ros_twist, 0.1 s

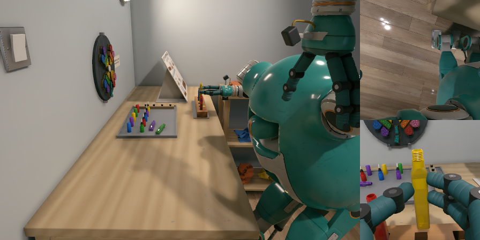R 146 -572 118, 97 -26 -1, -26 -97 0, 12, tips 0 -14 145, 12 14 146, -12 15 146. L 242 285 309, 0 0 -100, 0 -100 0, 126, tips 0 75 145, 12 -74 147, -12 -74 147. Base. Camera 580 645 441, -23 -91 -35, -97 25 0

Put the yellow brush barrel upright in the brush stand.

right_twist: {linear: {x: 0.000, y: 0.000, z: 0.000}, angular: {x: 0.00, y: 0.00, z: 0.00}}
right_gripper: {position: 0.000}
right_thumb: {thumb_x: 0.000, thumb_y: 0.000, thumb_z: 0.000}
right_index: {index_x: 0.000, index_y: 0.000, index_z: 0.000}
right_middle: {middle_x: 0.000, middle_y: 0.000, middle_z: 0.000}
left_twist: {linear: {x: 0.000, y: 0.000, z: 0.000}, angular: {x: 0.00, y: 0.00, z: 0.00}}
left_gripper: {position: 0.126}
left_thumb: {thumb_x: 0.000, thumb_y: 0.000, thumb_z: 0.000}
left_index: {index_x: 0.000, index_y: 0.000, index_z: 0.000}
left_middle: {middle_x: 0.000, middle_y: 0.000, middle_z: 0.000}
cmd_vel: {linear: {x: 0.000, y: 0.000}, angular: {z: 0.00}}
